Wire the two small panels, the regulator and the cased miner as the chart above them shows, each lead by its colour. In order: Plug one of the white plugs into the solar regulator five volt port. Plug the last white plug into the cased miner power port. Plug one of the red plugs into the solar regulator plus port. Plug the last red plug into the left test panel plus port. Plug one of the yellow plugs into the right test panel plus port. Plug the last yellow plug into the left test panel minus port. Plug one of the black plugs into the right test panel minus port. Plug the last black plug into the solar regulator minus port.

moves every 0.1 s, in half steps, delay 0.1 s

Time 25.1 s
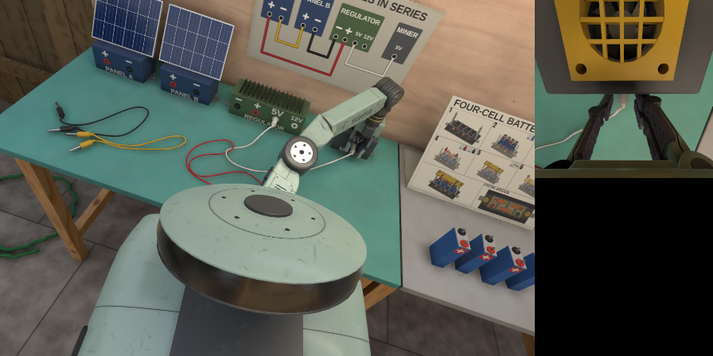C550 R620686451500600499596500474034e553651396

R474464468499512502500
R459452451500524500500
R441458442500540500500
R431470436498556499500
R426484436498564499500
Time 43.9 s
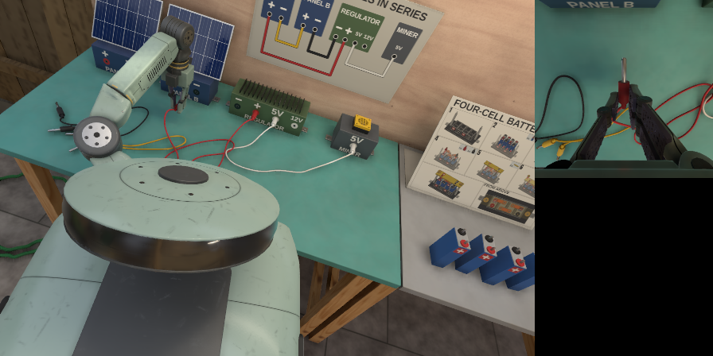C550 R458679465500600500597500474016e427650386

B510542499
B510544499
B509544500
B509544500
B510544500
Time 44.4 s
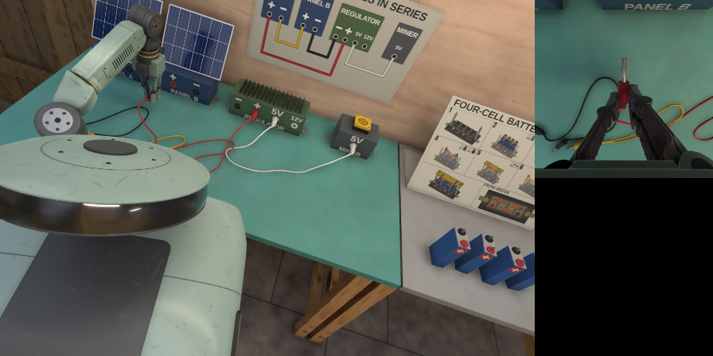C550 R437679471500600500596500474016e404650393

B510544500
B510544500
B509542500
B509542500
B508539500
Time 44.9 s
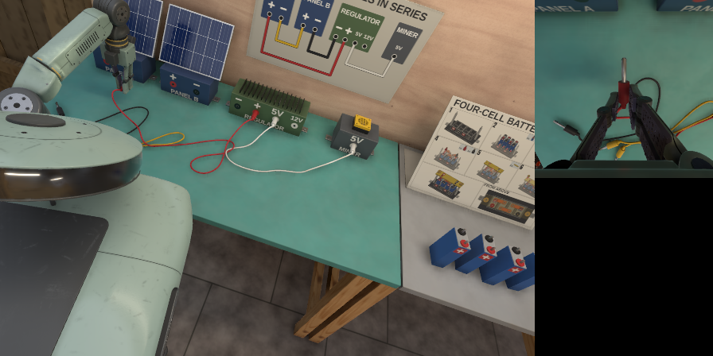C550 R414679478500600500596500474016e380650400

B508538500
B508535499
B508534499
B507531500
B506527500
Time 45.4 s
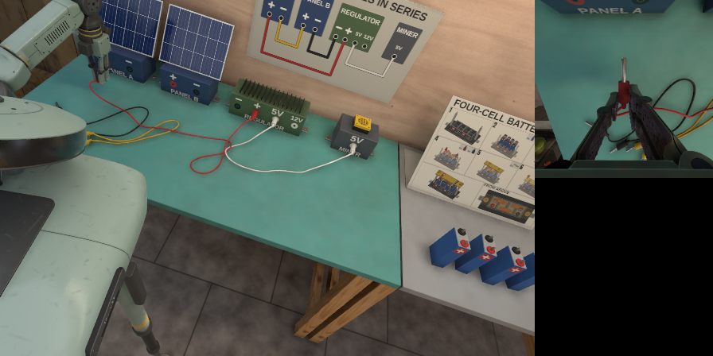C550 R393679484500600500596500474016e362650406

B505524500
B504521500
B504518500
B503515500
B503511500
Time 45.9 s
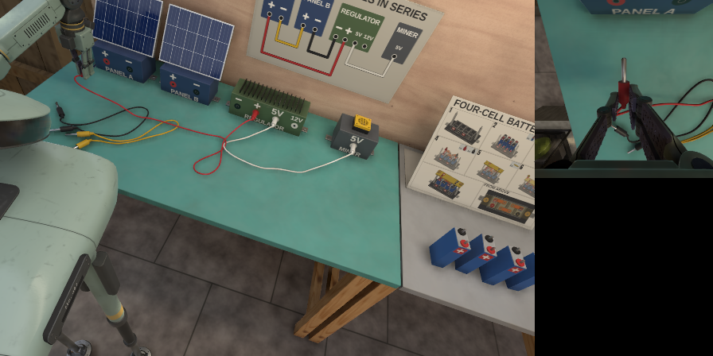C550 R383679487500600500596500474016e351650409

B502507500
hold
hold
hold
R506506511
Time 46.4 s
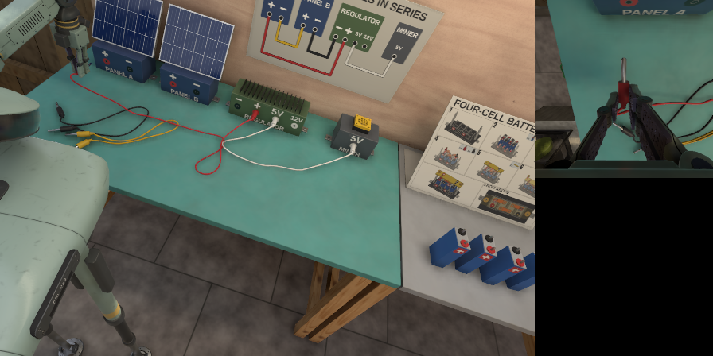C550 R380679488500600500596500474016e349650410

R511516526
R521530545
R527536558
R522528552
R514514536
